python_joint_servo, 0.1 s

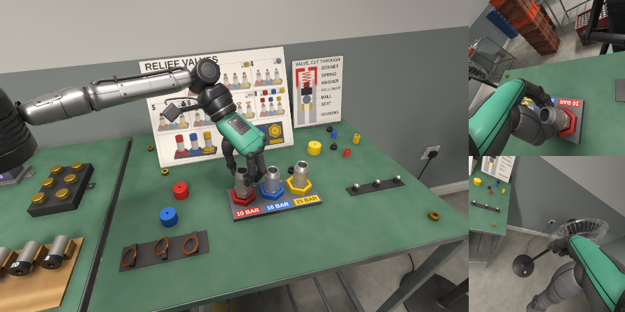R joints 2 80 67 104 89 -114 5, 327 -498 357, 0 1 -100, 100 1 0, 96, tips 15 -12 123, 21 106 124, 4 106 125, -13 107 122, -28 104 102. L joints 103 45 -97 84 129 -77 -79, 504 136 88, 1 0 -100, 37 93 1, 27, tips 15 -24 124, 24 -66 125, 7 -66 126, -10 -43 56, -22 -42 51. Torso joints 221. Base. Head 18 30. Camera 153 28 433, 74 26 -62, 30 -95 -5
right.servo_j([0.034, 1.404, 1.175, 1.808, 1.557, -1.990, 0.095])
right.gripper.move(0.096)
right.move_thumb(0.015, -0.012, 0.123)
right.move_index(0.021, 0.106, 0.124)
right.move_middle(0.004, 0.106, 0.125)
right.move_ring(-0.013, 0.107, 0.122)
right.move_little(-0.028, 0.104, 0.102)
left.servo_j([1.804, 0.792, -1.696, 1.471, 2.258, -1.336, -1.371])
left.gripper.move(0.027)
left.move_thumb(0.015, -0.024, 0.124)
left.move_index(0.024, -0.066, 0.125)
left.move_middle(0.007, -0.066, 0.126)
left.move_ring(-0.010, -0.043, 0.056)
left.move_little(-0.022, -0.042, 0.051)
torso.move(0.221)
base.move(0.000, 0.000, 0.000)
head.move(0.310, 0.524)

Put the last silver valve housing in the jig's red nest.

left.servo_j([1.792, 0.793, -1.697, 1.471, 2.252, -1.328, -1.379])
left.gripper.move(0.012)
left.move_thumb(0.016, -0.045, 0.118)
left.move_index(0.023, -0.056, 0.123)
left.move_middle(0.006, -0.056, 0.122)
left.move_ring(-0.011, -0.044, 0.055)
left.move_little(-0.021, -0.042, 0.051)
